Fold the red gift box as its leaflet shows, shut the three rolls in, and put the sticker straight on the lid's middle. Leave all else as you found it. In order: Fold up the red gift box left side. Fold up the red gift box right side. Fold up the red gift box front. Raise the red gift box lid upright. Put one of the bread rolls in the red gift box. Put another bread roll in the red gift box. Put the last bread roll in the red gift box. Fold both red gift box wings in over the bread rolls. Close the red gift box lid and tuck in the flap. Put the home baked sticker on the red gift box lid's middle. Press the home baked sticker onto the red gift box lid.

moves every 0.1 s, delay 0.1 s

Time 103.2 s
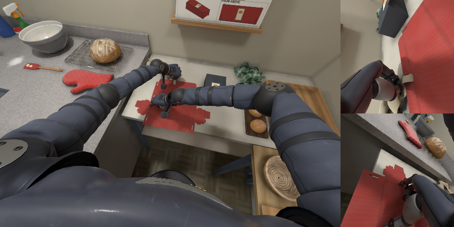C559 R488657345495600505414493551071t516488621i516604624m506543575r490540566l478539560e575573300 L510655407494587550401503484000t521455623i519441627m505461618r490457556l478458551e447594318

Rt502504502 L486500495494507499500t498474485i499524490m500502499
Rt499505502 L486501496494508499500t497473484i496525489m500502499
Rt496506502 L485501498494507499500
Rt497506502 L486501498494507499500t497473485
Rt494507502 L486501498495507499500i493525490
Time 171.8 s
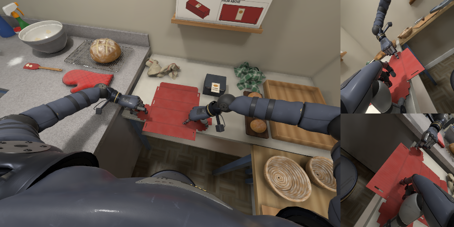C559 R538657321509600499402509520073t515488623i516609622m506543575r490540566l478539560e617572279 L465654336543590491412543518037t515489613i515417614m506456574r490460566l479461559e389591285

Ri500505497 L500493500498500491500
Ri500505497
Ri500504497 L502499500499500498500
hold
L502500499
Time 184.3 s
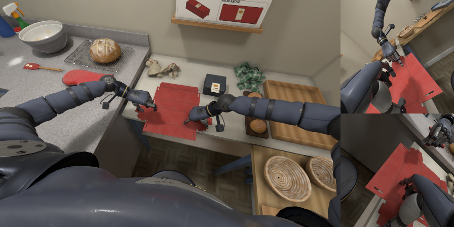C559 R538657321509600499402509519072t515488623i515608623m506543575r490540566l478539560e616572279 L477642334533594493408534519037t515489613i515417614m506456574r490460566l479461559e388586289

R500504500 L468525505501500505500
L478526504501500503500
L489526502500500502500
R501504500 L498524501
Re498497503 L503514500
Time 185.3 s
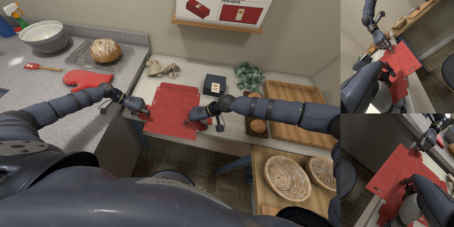C559 R538657322508600500402508520072t515488623i515607623m506543575r490540566l478539560e617572280 L466658336526596495406527519039t515490613i515417614m506456574r490460566l479461559e389589288

hold
Lt499497501
L504501499499500497500
L504500499499500496500t499496500
L503499499499500495500
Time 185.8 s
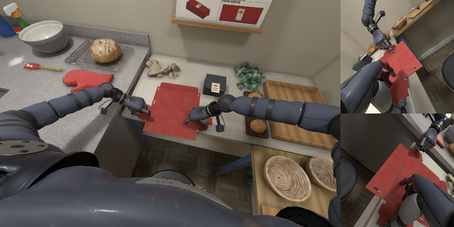C559 R538657322508600500402508520072t515488623i515607623m506543575r490540566l478539560e617572280 L467657336527596495406527519040t516492614i515417614m506456574r490460566l479461559e389589288

L503499499499501495500t499495499
L503498499498501494500t499494499
L503496499498500494500
L503495500498500493500t499494499
Ri501505497 L503494500499500492500
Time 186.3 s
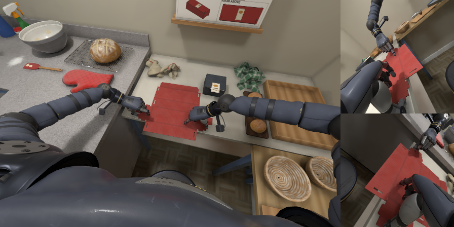C559 R538657322508600500402508520072t515488623i515607623m506543575r490540566l478539560e617572279 L466656335534594493408535518039t515491614i515417614m506456574r490460566l479461559e389590286

L502494500498500491500t500494498
L502494500498501490500
Ri501506497 L503494500498501490500
L503494499498500491500
L503493499498500492500
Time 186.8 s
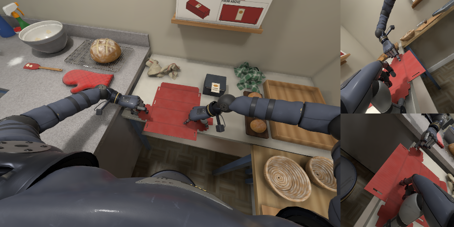C559 R538657322508600500402508520071t515488623i515606624m506543575r490540566l478539560e617572279 L466653336547588491414548517038t515489613i515417614m506456574r490460566l479461559e390592285

Ri501507496 L504493499498501493500t500495499
L506492499498501494500
Ri501508496 L508491499499500496500
L511490498500500499500t500496500
L513489497500500502500
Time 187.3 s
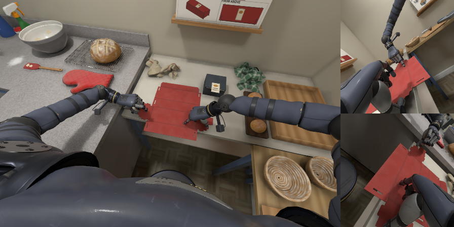C559 R538657322508600500402508520072t515488623i515607623m506543575r490540566l478539560e617572279 L467649336556582489419557516036t515488612i515417614m506456574r490460566l479461559e390593284

L517489496501501507500t500497501
L521490496502501511500
L524491496502500514500t501498502
Ri501508496 L525494496502500515500
L517498497502500509500
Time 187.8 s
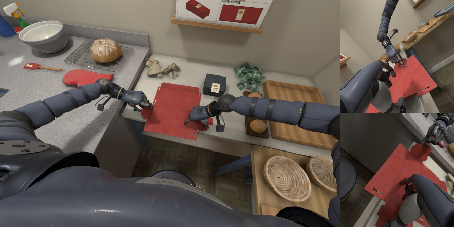C559 R538657322508600500402508520072t515488623i515607623m506543575r490540566l478539560e617572280 L474643334541591492411542518036t515488612i515417614m506456574r490460566l479461559e388587287

L508501499501500503500t500499502
hold
Ri501506497 Lt500501501
L500500500
Lt500501500
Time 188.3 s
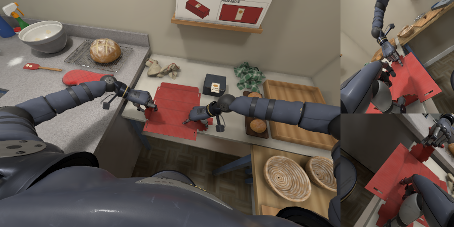C559 R538657322508600500402508520073t515488623i515610622m506543575r490540566l478539560e616572279 L478642333533594493408534518035t515487614i515417614m506456574r490460566l479461559e388586289

Ri500504497 Lt500501500
Ri500504498 Lt500501499
Ri500503498
Ri501503498
Ri501503498
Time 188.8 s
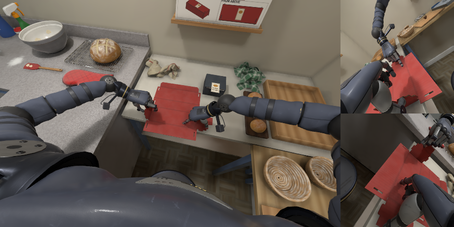C559 R538657322508600500402508520073t515488623i515609622m506543575r490540566l478539560e616572279 L478642333533594493408534518037t515489614i515417614m506456574r490460566l479461559e388586289

Ri501503498
Ri501503498
Ri501502498
Lt499500499
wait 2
Lt500499500
Ri501502498
hold
Ri501502499
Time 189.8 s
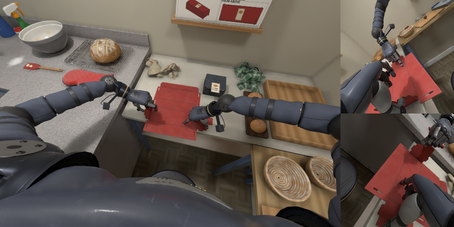C559 R538657322508600500402508520072t515488623i515608623m506543575r490540566l478539560e616572279 L478642333533594493408534518038t515489614i515417614m506456574r490460566l479461559e388586289

hold
hold
hold
Lt501500501
hold
hold
hold
Ri501502499
hold
hold
Lt500500499
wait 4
Lt499499500
hold
hold
L510500499
L520501497
L525503496
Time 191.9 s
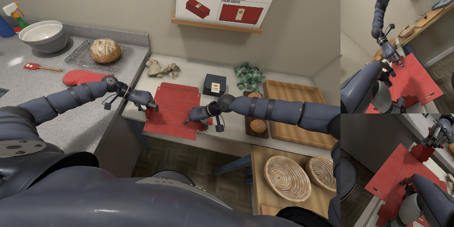C559 R538657322508600500402508520072t515488623i515607623m506543575r490540566l478539560e617572279 L481642333533594493408534518037t515489613i515417614m506456574r490460566l479461559e389586289

L525505495
L524507495t500500501
L519507496t501503504i500496506
L501501500t502508510i500487511
L482494504t501517510i500481509
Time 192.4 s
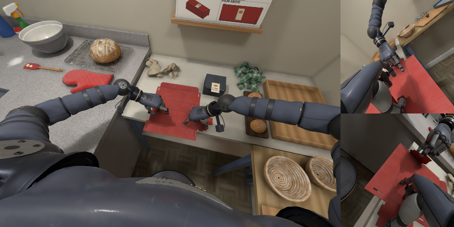C559 R538657322508600500402508520072t515488623i515608623m506543575r490540566l478539560e616572279 L492645331533594493408534519041t515491616i515414619m506456574r490460566l479461559e395591293

Ri500502499 L476493505500500501500t502517506i501484503
L480495505500500502500t503513501
L488498503501501503500t499507499i500497499
L494500502501500505500
L499502501501500506500
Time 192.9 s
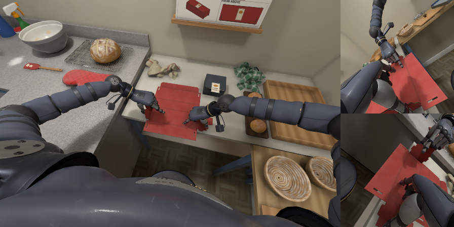C559 R538657322508600500402508520072t515488623i515608623m506543575r490540566l478539560e616572279 L482642333530595494407530519070t517511623i515396624m506456574r490460566l479461559e390587291

L501502500501500506500
L502502500501500506500
L502502500501500506500
L502502499501500506500
L502502499501500506500
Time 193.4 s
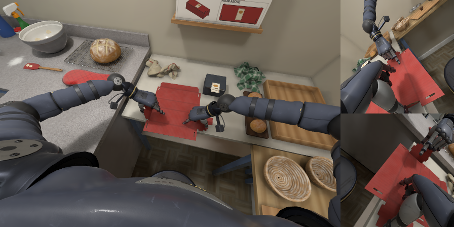C559 R538657322508600500402508520072t515488623i515608623m506543575r490540566l478539560e616572279 L482643333519598496404519519071t515513623i515396624m506456574r490460566l479461559e391585293

L502503499501500506500
L502503500501500506500
L501505500502500508500
Ri501501499 L500508500502500510500
L499513501502500511500
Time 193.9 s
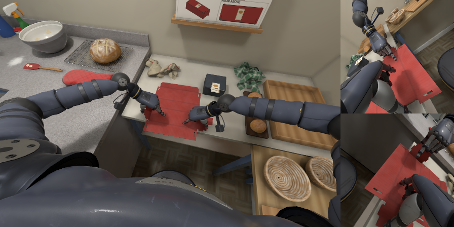C559 R538657322508600500402508520072t515488623i515608623m506543575r490540566l478539560e616572279 L482646332506600499402506520072t515513623i515396624m506456574r490460566l479461559e393585296

L499517501502500511500
L499518501502500509500
L499518500502500506500
Ri501502499 L499517500501500503500
R501503499t500510501i500497501 L499515500
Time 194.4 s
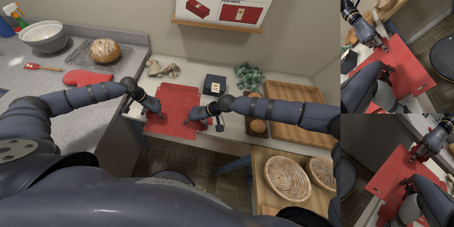C559 R538657322508600500402508520072t515488623i515607623m506543575r490540566l478539560e616572279 L481655333490599502402490520072t515513623i515396624m506456574r490460566l479461559e397587299

R502499499499500499500t500516501i500487502 L500510500t500499500
R504495499500500500500t500516496 L499506500500500501500
R506494499500500503500t500513489i500489501
R507496500501500505500t500505494i500490495
R508499499501500507500t500503495i500489491
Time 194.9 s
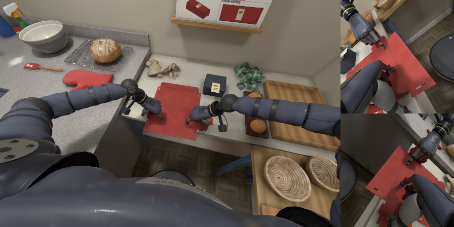C559 R539655321505600500402505520045t515509617i515594625m506543575r490540566l478539560e618571278 L481657333491600502402491520071t515512623i515395624m506456574r490460566l479461559e398588299

R509500499501500508500t500502498i500493493 Li501498499
R510501499501500508500
R511502499502500508500t500505498i500498501m500500499r500500499l501500499 L500505500i501497499
R510502499502500509500t499500499i500499497l501500500
R510502499501500509500t500499500
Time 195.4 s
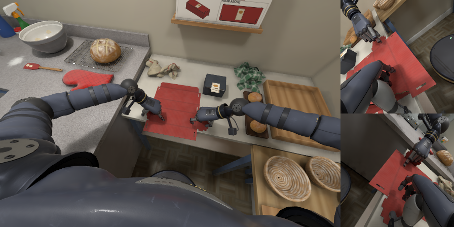C559 R544655320490599503402490519035t515513614i515583618m506543574r490540566l479539560e624576269 L481657333491600502402491520071t515512623i515396624m506456574r490460566l479461559e398588299

R510502498501500508500
R511502498502500508500t500499500 Li501496498
R511503499502500509500
R510503499501500508500
R506501500501500505500
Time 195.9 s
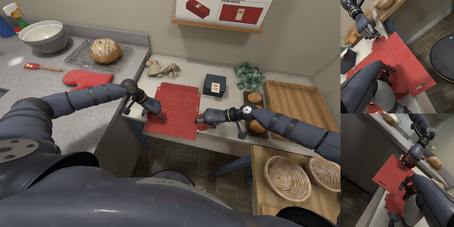C559 R548656319475597506405474519037t515511614i515583614m506543574r490540566l479539560e627583259 L481657333491600502402491520071t515512623i515396624m506456574r490460566l479461559e398588299

R502500500
hold
Li501495498
Li500495498
Li500494498
hold
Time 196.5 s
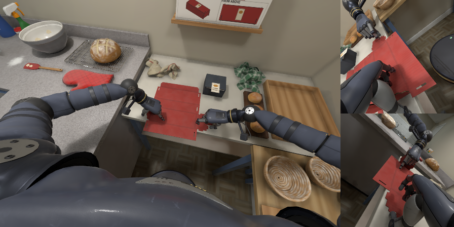C559 R549656319472596507406471518037t515511613i515583614m506543574r490540566l479539560e628585256 L481657333491600502402491520071t515512623i515396624m506456574r490460566l479461559e398588299

hold
hold
Li501499499
Li501500500
hold
Li501500500
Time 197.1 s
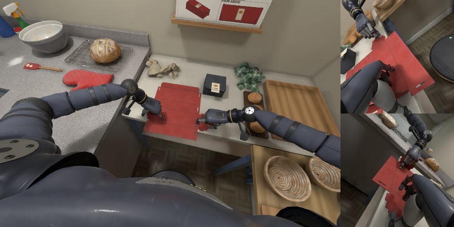C559 R549656319472596507406471518037t515511613i515583614m506543574r490540566l479539560e628585256 L481657333491600502402491520072t515512623i515392623m506456574r490460566l479461559e398588299

hold
Li501500500
Li501500500
Li501501500
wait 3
R501505501 Li501499499
R501508501499500500500e498501503
